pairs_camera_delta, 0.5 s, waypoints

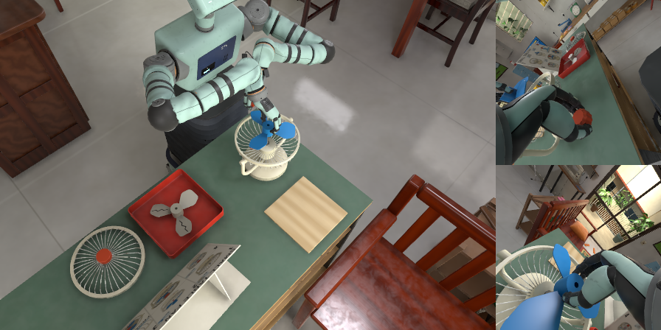R 72 -132 1268, -3 54 84, 68 63 -38, 31, tips 13 15 105, 18 58 105, 3 59 105. L 10 -240 1455, 0 53 85, 37 -79 49, 24, tips 12 -21 104, 18 -58 106, 3 -58 105. Base. Camera 1230, 1 -53 -85

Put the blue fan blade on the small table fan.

R: position x=+0 y=+5 z=+9 grip=-15 thumb thumb_x=+1 thumb_y=+18 thumb_z=-4 index index_x=-1 index_y=-11 index_z=-3 middle middle_x=+0 middle_y=-8 middle_z=-2 | L: position x=+0 y=+0 z=+0 grip=-15 thumb thumb_x=+1 thumb_y=-8 thumb_z=-2 index index_x=-1 index_y=+7 index_z=-1 middle middle_x=+0 middle_y=+2 middle_z=+0 | base forward=+0 left=+0 turn_left=+0.0
